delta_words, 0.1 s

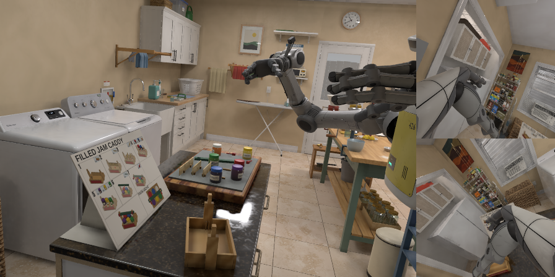R 192 13 1112, -18 33 -93, -96 15 24, 97, tips 9 -10 133, 22 112 135, 6 93 133, -12 102 132. L 220 30 467, -76 34 56, 65 40 64, 104, tips 9 10 133, 25 -112 135, 6 -113 135, -11 -113 131. Base. Camera 1465, 2 23 97, 100 -9 0

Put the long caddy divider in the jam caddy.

R away 1 close 25t500500500i495500500m501454452r501441450 L away 1 tipaway 0 B500500500
